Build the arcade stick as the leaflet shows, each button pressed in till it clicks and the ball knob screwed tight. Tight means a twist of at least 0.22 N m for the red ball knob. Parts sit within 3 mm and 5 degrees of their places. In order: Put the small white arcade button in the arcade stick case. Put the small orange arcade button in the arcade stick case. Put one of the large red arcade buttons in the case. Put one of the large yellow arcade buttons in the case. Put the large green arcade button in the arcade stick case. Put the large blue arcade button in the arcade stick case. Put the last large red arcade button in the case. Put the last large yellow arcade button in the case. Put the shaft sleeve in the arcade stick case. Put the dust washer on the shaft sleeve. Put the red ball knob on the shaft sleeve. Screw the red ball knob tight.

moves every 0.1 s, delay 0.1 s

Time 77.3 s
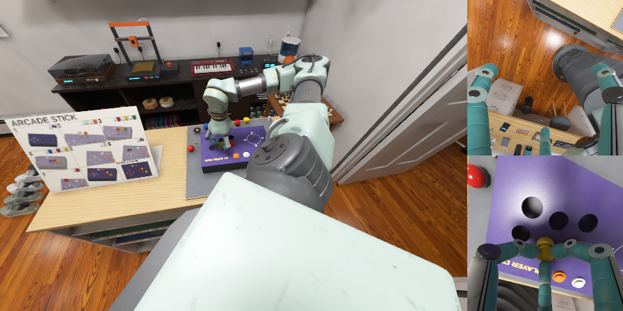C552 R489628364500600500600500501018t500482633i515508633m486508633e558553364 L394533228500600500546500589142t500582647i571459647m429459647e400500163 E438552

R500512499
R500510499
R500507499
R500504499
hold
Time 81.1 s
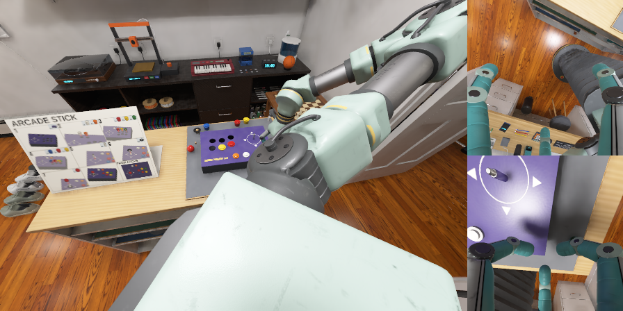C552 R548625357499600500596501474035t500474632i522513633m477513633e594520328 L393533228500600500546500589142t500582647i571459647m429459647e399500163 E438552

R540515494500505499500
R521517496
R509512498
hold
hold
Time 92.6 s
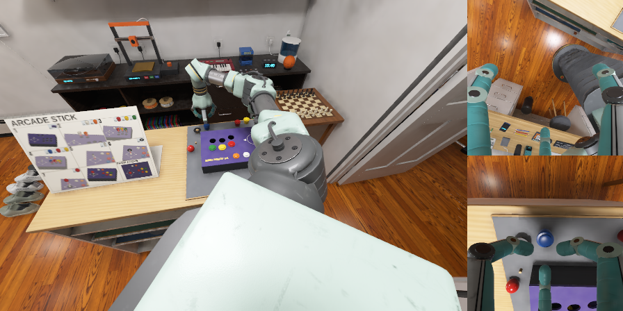C552 R465631412500600500594500466036t500474633i523513633m477513633e522569369 L394533228500600500546500589142t500582647i571459647m429459647e400500162 E438552

R500522498
R501523498
R500520498
R501514498
R501507498
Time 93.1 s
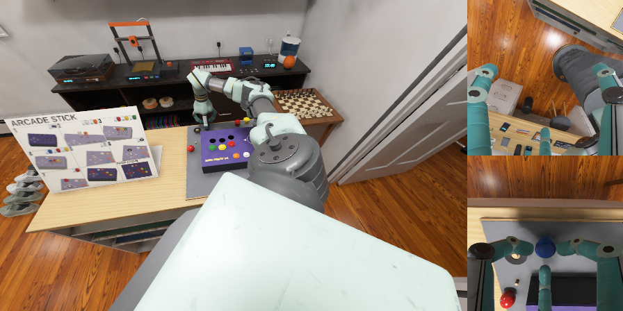C552 R465640412500600500594500466036t500474633i523513633m477513633e521573368 L394533228500600500546500589142t500582647i571459647m429459647e400499162 E438552

hold
hold
R500499499t500505500i496498500m505498500
Rt500506500i495497500
Rm505497500
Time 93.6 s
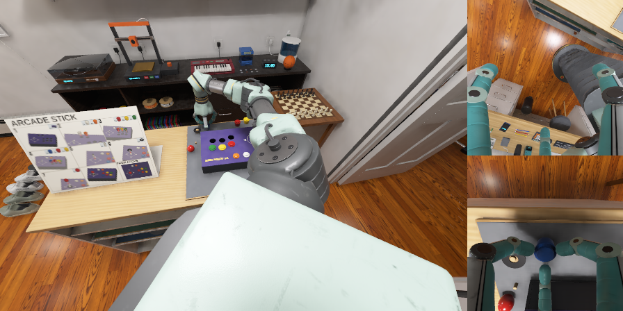C552 R465641412500600500594500466031t500476633i521512633m480512633e521574368 L394533228500600500546500589142t500582647i571459647m429459647e400499162 E438552

Rt500504499i495497499m505497499
Rt500503500i495497500m505497500
Rt500503500m505497500
R501498498t500503500i498499500m505497500
Rt500500499i498499498m502499498
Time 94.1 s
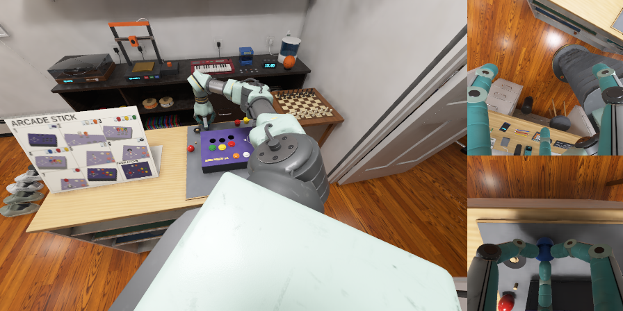C552 R465641412500600500594500466019t500482633i515509633m486508634e520574368 L394533228500600500546500589142t500582647i571459647m429459647e400499162 E438552

Rt500502498i495497496m504497496
Ri494497496m505497495
Rt500503498m505498497
Rt500504498m506497497
Rt500504497i493496496m506497496
Rt500505497m507496495
hold
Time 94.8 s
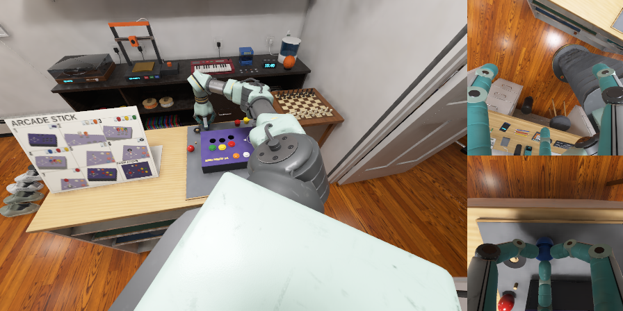C552 R465641412500600500594500466018t500481632i515508632m486508633e521574368 L394533228500600500546500589142t500582647i571459647m429459647e400499162 E438552

hold
R500486499
R500472499
R501454498
R505445495
R516448484500498500500
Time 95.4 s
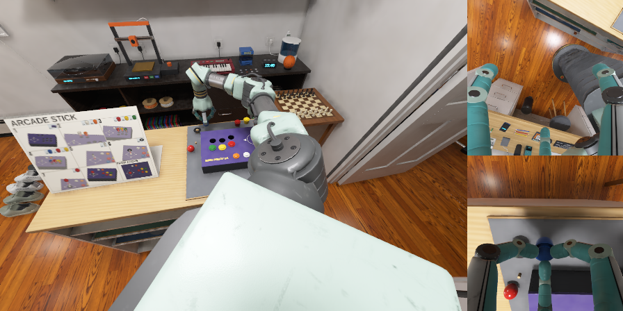C552 R465632412500600500594500466018t500481632i515508633m486508633e522570369 L394533228500600500546500589142t500582647i571459647m429459647e400499162 E438552

R529460472500497500500
R541476462499496500500
R547489456499496500500
R550496454499496500500
R550498453499496500500
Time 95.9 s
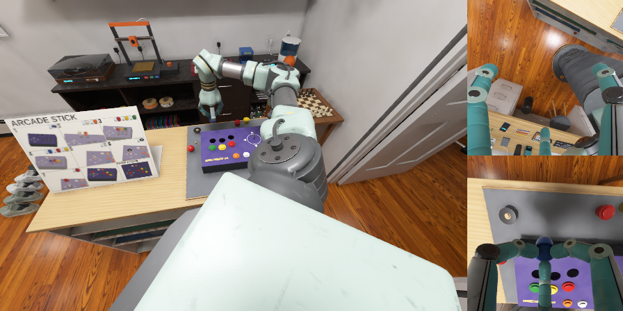C552 R478620399500600501596501471018t500481632i515508633m486508633e540561369 L394533228500600500546500589142t500582647i571459647m429459647e400499162 E438552

R549499453499496500500
R546501456499496500500
R535507466499497500500i493495495
R523513478
R511512489
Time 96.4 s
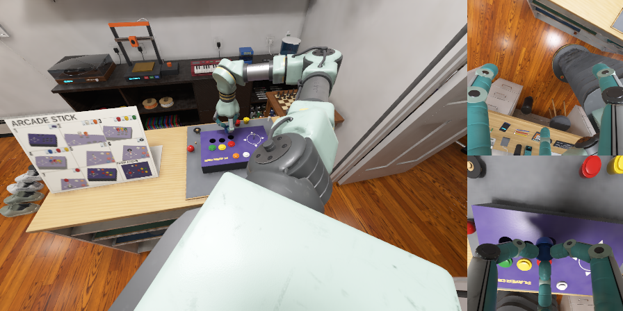C552 R496621383500600501597500476018t500481632i515508633m486508633e562549362 L393533228500600500546500589142t500582647i571459647m429459647e399500163 E438552

hold
hold
hold
hold
R502501497
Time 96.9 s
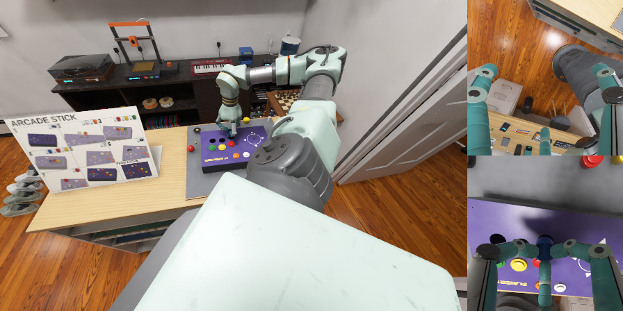C552 R498624381500600500597500476018t500481632i515508633m486508633e564547361 L393533228500600500546500589142t500582647i571459647m429459647e400500162 E438552

R502504497
R502507498
R501508498
R500510499
R501512498
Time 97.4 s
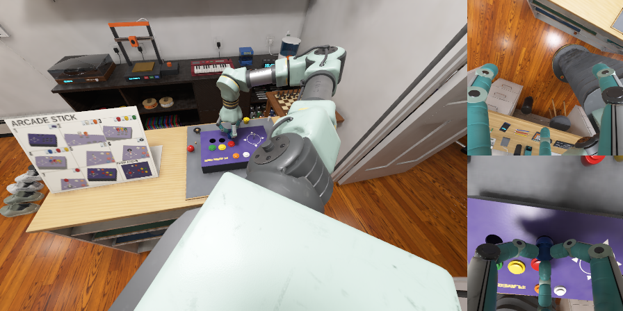C552 R499627381500600500597500476018t500481632i515508633m486508633e564547361 L393533228500600500546500589142t500582647i571459647m429459647e399500162 E438552

R501513499
R501512499
R500510499
R500507499
hold
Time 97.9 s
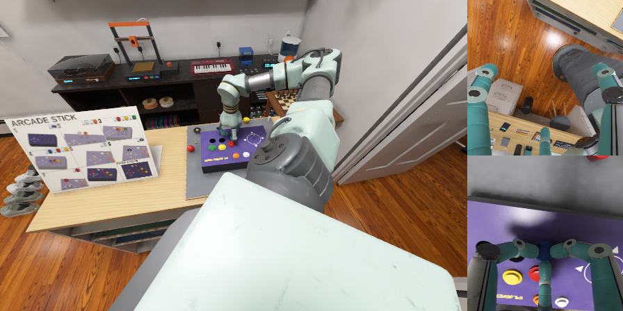C552 R499632381500600500597500476018t500481632i515508633m486508633e563549362 L393533228500600500546500589142t500582647i571459647m429459647e399500162 E438552

hold
R500503499
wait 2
R500499499
R501495499
Rm506496496
hold
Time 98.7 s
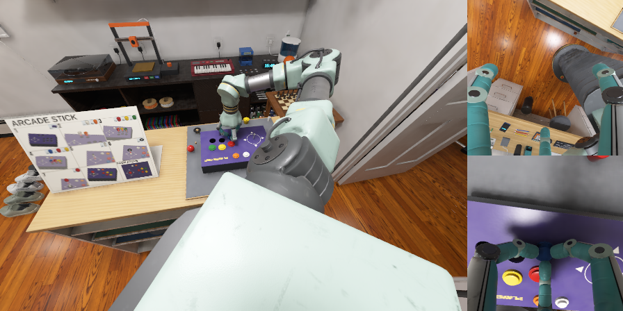C552 R499632381500600500597500476018t500481632i515508632m486508632e563549362 L393533228500600500546500589142t500582647i571459647m429459647e399500163 E438552

R500495498
hold
hold
hold
Rt500503498i497497497m503498498
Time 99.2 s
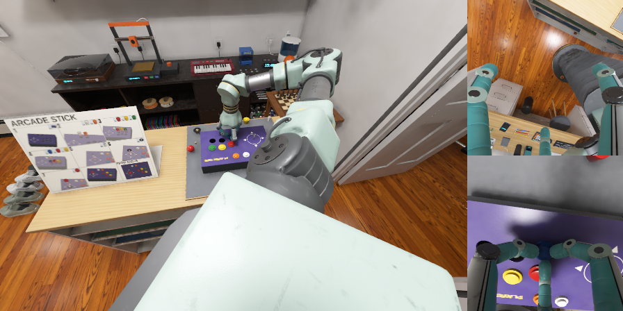C552 R499631380500600500597500476018t500482632i515508633m486508633e563549362 L393533228500600500546500589142t500582647i571459647m429459647e399500162 E438552

Rt500499500i499500500m499500500
Rt500498500i501501500m498501500
Rt500495500i505503500m494503500
R501499499t500497500m495503500
Ri503502500
hold
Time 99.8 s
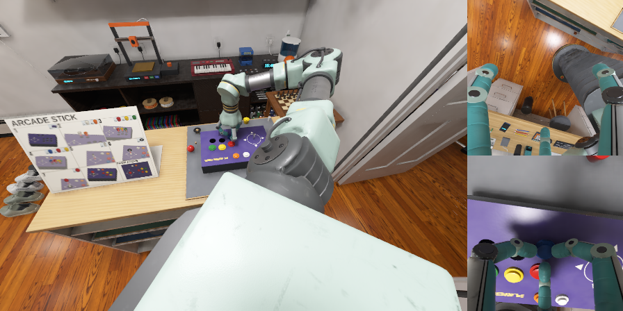C552 R499631381500600500597500476025t500478632i518510632m482510632e563549362 L393533228500600500546500589142t500582647i571459647m429459647e400500163 E438552

hold
R501492501t500496500i504503500m496503500
R502481505501499500500
R505476519501498500500
R510481538500495500500
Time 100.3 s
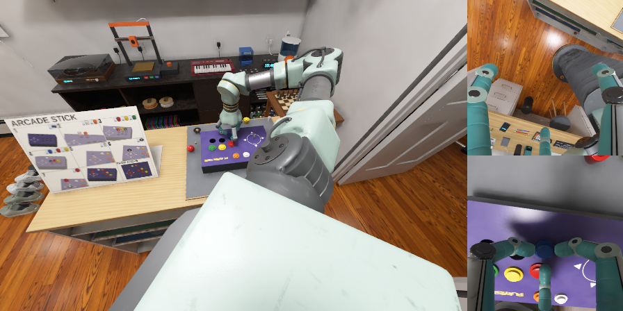C552 R499629381500600500597500476033t500475632i521512632m479512632e563548362 L393533228500600500546500589142t500582647i571459647m429459647e399500162 E438552

R514489555500494500500
R516496564500493500500
R516499566500493500500
R516502565501493499500
R514507554501494499500
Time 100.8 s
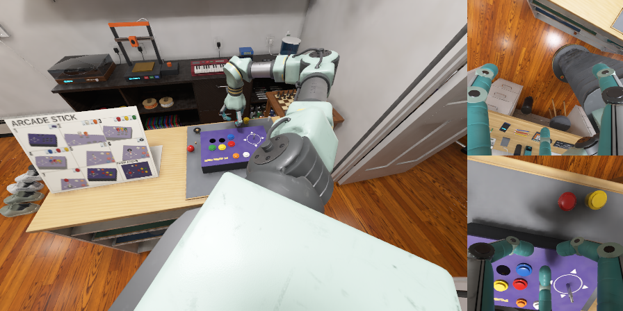C552 R504625403500600499599500484036t500474632i523513632m477513632e560550363 L393533228500600500546500589142t500582647i571459647m429459647e399500163 E438552

R510515535
R506517518501497500500
R503512506
hold
hold
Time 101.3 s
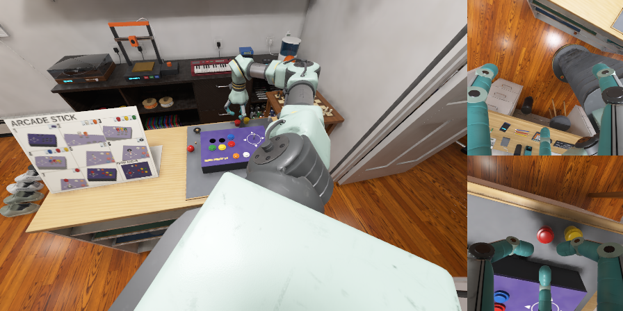C552 R508630418500600500600500490036t500474632i523513632m477513632e553557365 L393533228500600500546500589142t500582647i571459647m429459647e400500162 E438552

hold
hold
R499507500
R498515501
R498522501
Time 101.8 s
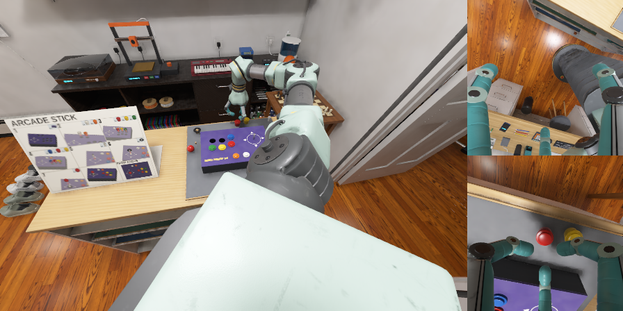C552 R507632419500600500600500491036t500474632i523513632m477513632e553558366 L393533228500600500546500589142t500582647i571459647m429459647e399500162 E438552

R499523501
R500520500
R500515499
hold
R501502499
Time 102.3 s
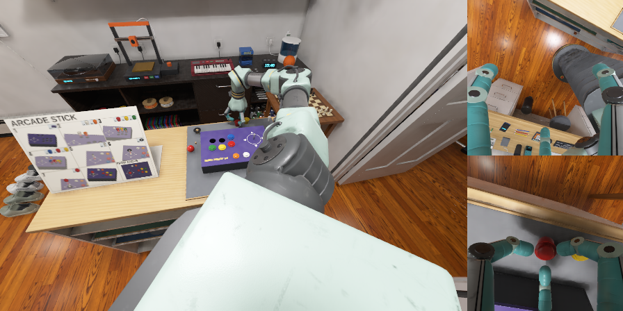C552 R507641419500600500600500490036t500474632i523513632m477513632e550562366 L394533228500600500546500589142t500582647i571459647m429459647e400500162 E438552

hold
Rt500505500i497498500m503498500
Ri496498500m504498500
Rt500505500i496498500m504498500
Ri496498500m504498500
Rt500502500i496498500m504498500
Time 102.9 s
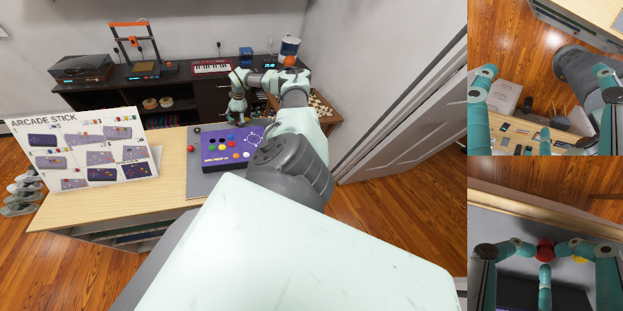C552 R507641419500600500600500490029t500478632i520512632m480512632e550563366 L394533228500600500546500589142t500582647i571459647m429459647e400500162 E438552

Rt500503500i496498500m504498500
Rt500503500i496497500m504497500
Rt500503500i496497500m504497500
Rt500504500i500500501m502499500
Rt500500499i498499498m502499498
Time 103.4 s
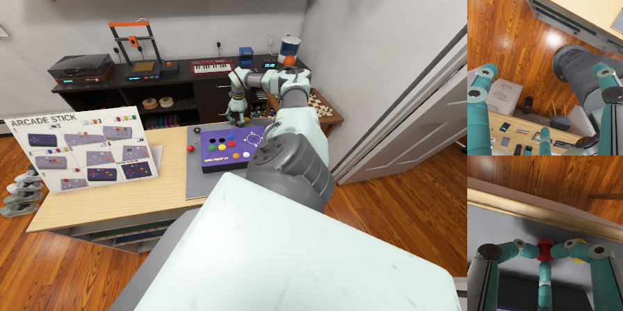C552 R507641420500600500600500490018t500482633i515508633m485508633e550563366 L394533228500600500546500589142t500582647i571459647m429459647e400500162 E438552

Rt500502497i495497496m505497496
hold
Rt500503498i494497497
Rt500504498m506497497
Rt500505498i493497496m507497496
Rt500505497
Ri492496495
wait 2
R500486498
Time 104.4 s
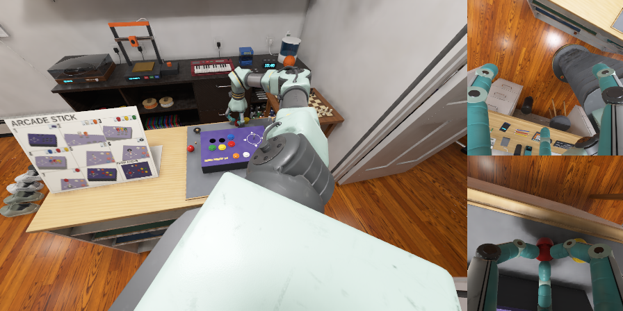C552 R507641420500600500600500490018t500482632i515508633m485508632e550563366 L394533228500600500546500589142t500582647i571459647m429459647e400500162 E438552

R500472498
R500453497
R499444493
R492449478500501500500
R484462461
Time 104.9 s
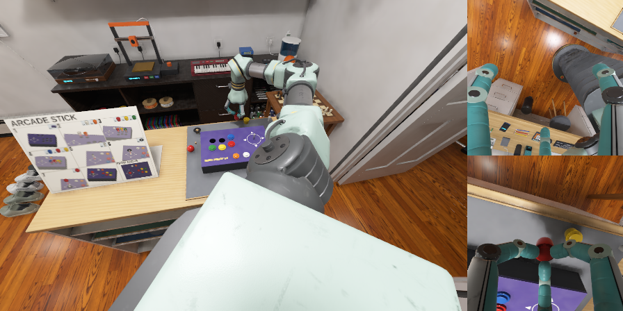C552 R507627418500600500600500490018t500482632i515508633m485508633e553558366 L394533228500600500546500589142t500582647i571459647m429459647e400500162 E438552

R478478446
R475489439500501500500
R474496436500502500500
R473498435
R474499436499502500500
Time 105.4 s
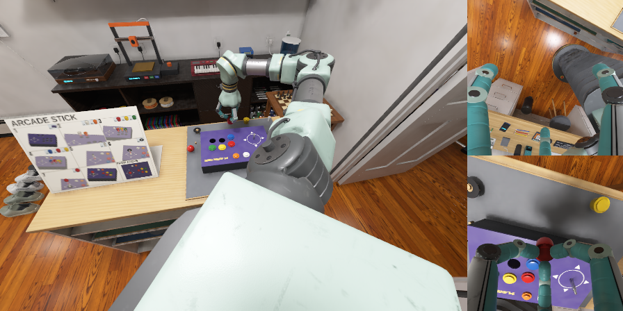C552 R497620396500600501599500488018t500482632i515508633m485508633e559551364 L393533228500600500546500589142t500582647i571459647m429459647e399500162 E438552

R476501440
R482507454
R488513470
R495512484
R498507493
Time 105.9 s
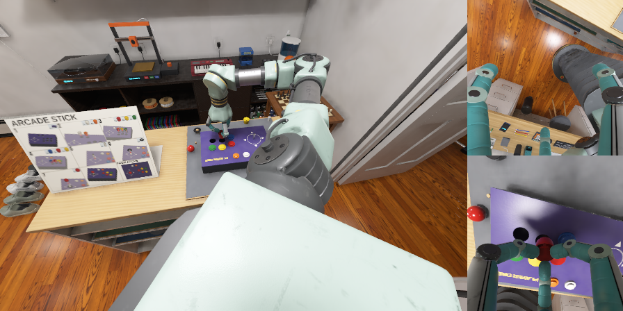C552 R489623377501600501599499487018t500482632i515508633m485508633e557553365 L394533228500600500546500589142t500582647i571459647m429459647e400500163 E438552

hold
hold
hold
R501501498
R501503498
R501506499
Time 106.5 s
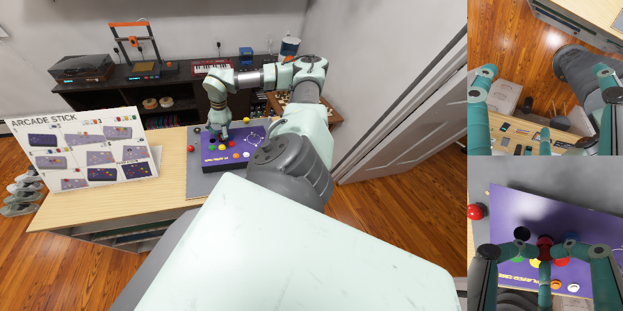C552 R488624376500600500599500487018t500482632i515508633m485508633e557554365 L394533228500600500546500589142t500582647i571459647m429459647e400500163 E438552

R501508499
R501511499
R501513498
R500513499
R500512499
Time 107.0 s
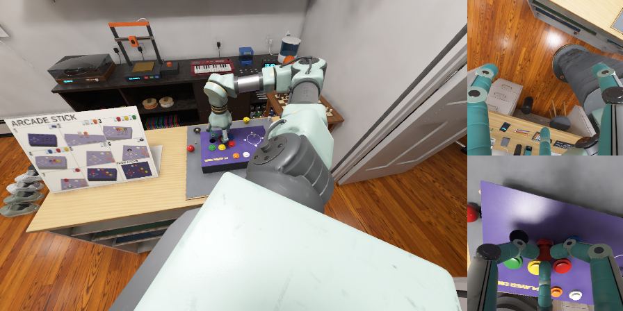C552 R488629376500600500599500487018t500482632i515508633m485508633e556555365 L394533228500600500546500589142t500582647i571459647m429459647e400500162 E438552

R500509499
R500507499
hold
hold
R500503498
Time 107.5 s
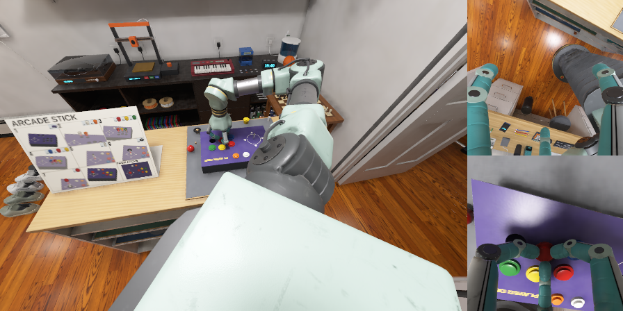C552 R488632376500600500599500487018t500482632i515508632m485508632e556556365 L393533228500600500546500589142t500582647i571459647m429459647e399500163 E438552

hold
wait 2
R500499498
R500496498
R500495498
hold
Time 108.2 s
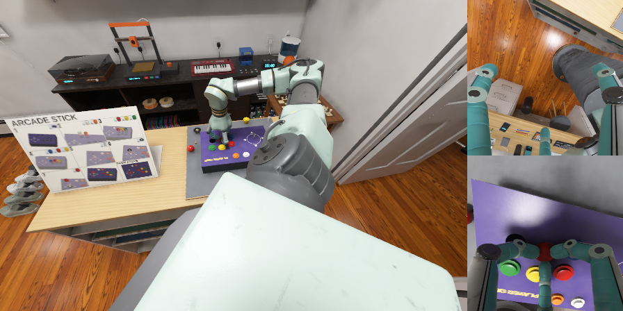C552 R488632376501600500599499487018t500482632i515508632m485508632e556556365 L393533228500600500546500589142t500582647i571459647m429459647e399500163 E438552

hold
hold
Rt500502499i496498498m504498498
Rt500499500i500500499m499500500
Rt500498500i501501500m498501500
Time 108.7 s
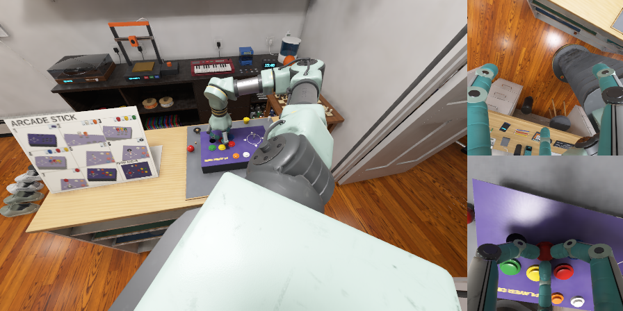C552 R488631375500600500599500487018t500483632i515509633m486508633e556556365 L394533228500600500546500589142t500582647i571459647m429459647e400500162 E438552

Rt500496501i503502500m497502500
Rt500496501i504502500m496503500
Rm497502500
hold
hold
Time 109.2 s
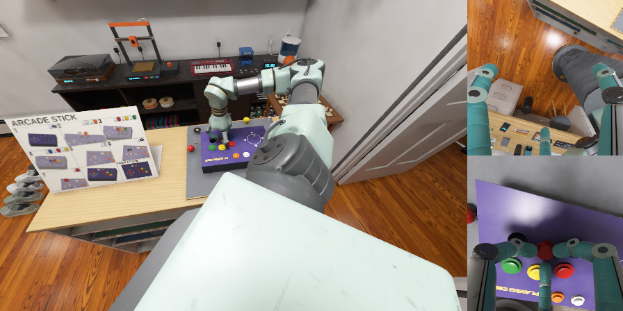C552 R488631376500600500599500487026t500479632i518510633m482511633e556556365 L394533228500600500546500589142t500582647i571459647m429459647e400500163 E438552

R502493500t500495500i504502500m496502500
R504482503
R511477514i503502500
R521481529t500499500
R530489543
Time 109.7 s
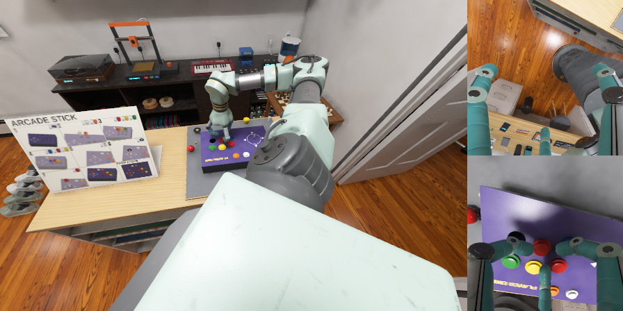C552 R490626378500600500599500487035t500474632i522513633m478513633e557554364 L394533228500600500546500589142t500582647i571459647m429459647e400500163 E438552

R536494551
R538497554
R538498555
R538498555
R538498554
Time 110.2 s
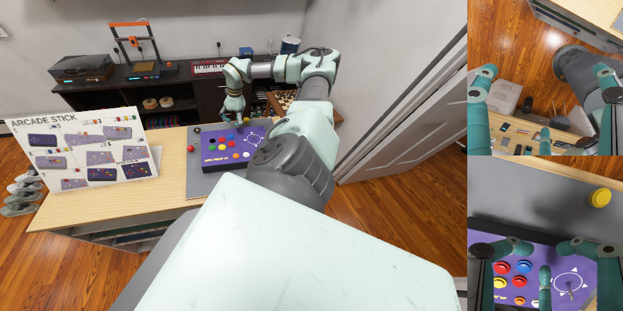C552 R503625398500600500599500487035t500474632i522513633m478513633e562549362 L394533228500600500546500589142t500582647i571459647m429459647e399500162 E438552

R537500552
R536503550
R529509541
R520515527
R510516513501500500500
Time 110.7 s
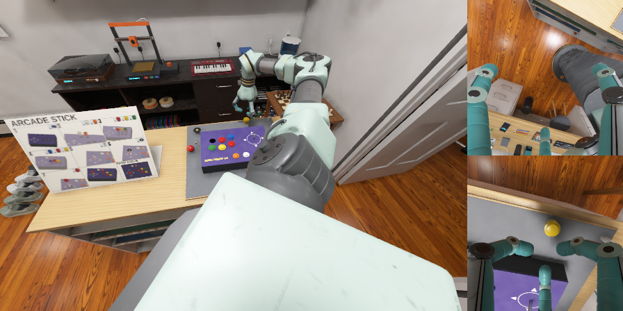C552 R519627422500600499599500487035t500474632i522513633m478513633e558553364 L393533228500600500546500589142t500582647i571459647m429459647e399500162 E438552

R505510504
hold
hold
hold
hold
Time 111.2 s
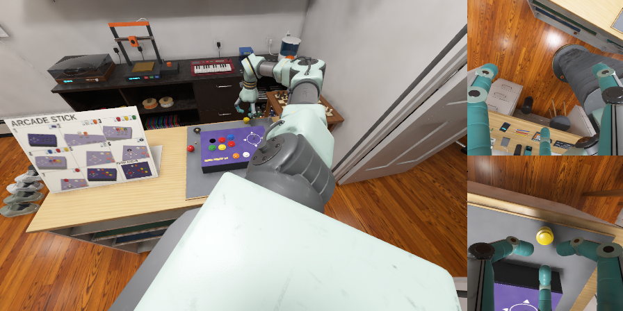C552 R520630424500600500599500487035t500474632i522513633m478513633e556556365 L393533228500600500546500589142t500582647i571459647m429459647e399500162 E438552

R500507500
R499515501
R498522501
R499524501e488512504
R499520500
R500514499
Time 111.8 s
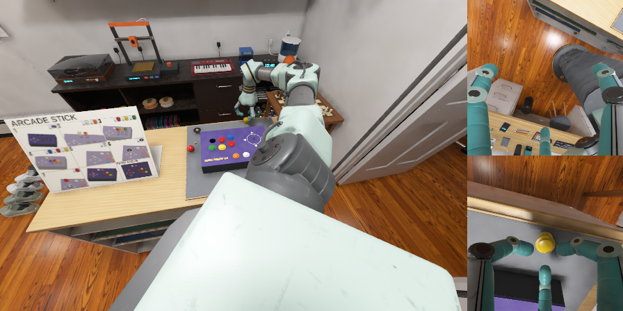C552 R520637425500600500599500487035t500474632i522513633m478513633e554559365 L393533228500600500546500589142t500582647i571459647m429459647e399500162 E438552

R500508498
hold
hold
Rt500505500i496498500m504498500
Rt500506500
